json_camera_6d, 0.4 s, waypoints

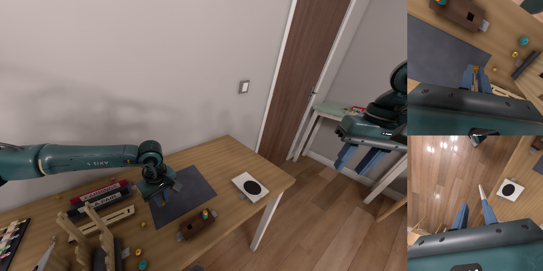R 360 76 333, 0 85 52, -92 -20 33, 31. L -144 228 474, 0 85 52, -72 36 -60, 13. Base. Camera 538, 0 -86 -52
{"right": {"position": [0.360, 0.076, 0.333], "rotation": [-0.385, 0.480, -0.788, -0.923, -0.203, 0.327], "gripper": 0.031}, "left": {"position": [-0.144, 0.228, 0.474], "rotation": [0.696, 0.378, -0.610, -0.718, 0.362, -0.595], "gripper": 0.013}, "base": [0.000, 0.000, 0.000]}

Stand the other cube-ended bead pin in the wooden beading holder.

{"right": {"position": [0.360, 0.077, 0.333], "rotation": [-0.385, 0.480, -0.788, -0.923, -0.203, 0.326], "gripper": 0.032}, "left": {"position": [-0.066, 0.257, 0.444], "rotation": [0.541, 0.439, -0.717, -0.841, 0.285, -0.460], "gripper": 0.008}, "base": [0.000, 0.000, 0.000]}
